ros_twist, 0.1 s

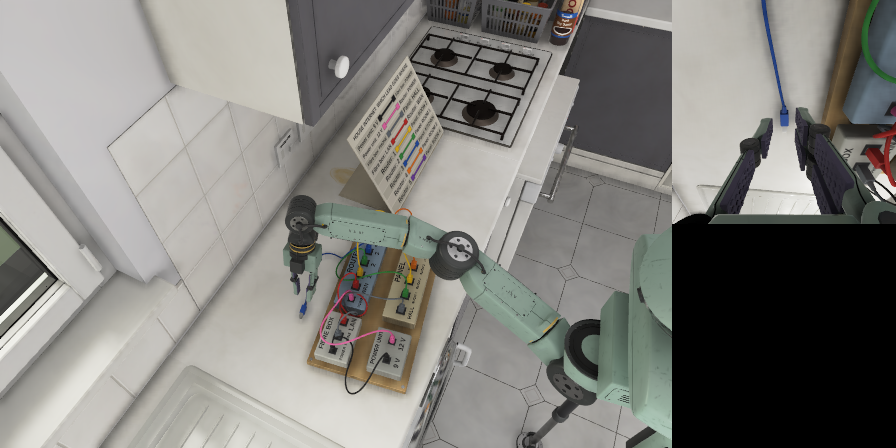R 892 -27 70, -1 24 -97, -100 -4 0, 26. Base. Camera 525 551 1197, 25 -56 -79, -94 -34 -6

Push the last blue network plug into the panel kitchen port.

twist: {linear: {x: 0.001, y: 0.026, z: -0.071}, angular: {x: 0.01, y: 0.01, z: 0.08}}
gripper: {position: 0.026}
cmd_vel: {linear: {x: 0.000, y: 0.000}, angular: {z: 0.00}}
